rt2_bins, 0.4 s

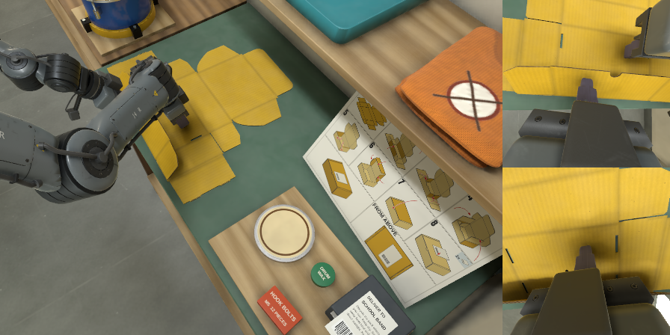R 455 -35 817, 21 1 -98, 0 -100 -1, 0. L 370 69 844, 57 -10 -82, -14 -99 2, 0. Base. Camera 264 -652 1638, 28 41 -87, 83 -56 -1

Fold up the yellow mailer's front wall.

0 128 128 128 128 128 128 255 154 163 152 121 173 148 183 128 128 128
